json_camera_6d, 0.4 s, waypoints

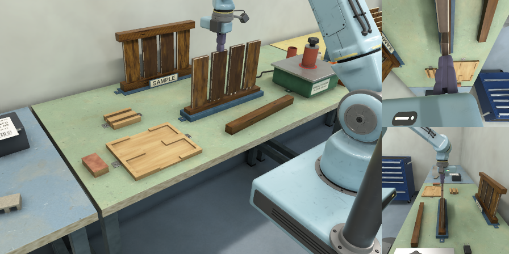R 97 -263 1100, -3 84 54, 72 39 -57, 0. Base. Camera 592, 2 -84 -53
{"arm": {"position": [0.097, -0.263, 1.100], "rotation": [0.690, -0.370, 0.622, 0.723, 0.387, -0.572], "gripper": 0.000}, "base": [0.000, 0.000, 0.000]}

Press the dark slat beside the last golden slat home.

{"arm": {"position": [0.096, -0.245, 1.111], "rotation": [0.690, -0.368, 0.623, 0.723, 0.381, -0.576], "gripper": 0.000}, "base": [0.000, 0.000, 0.000]}
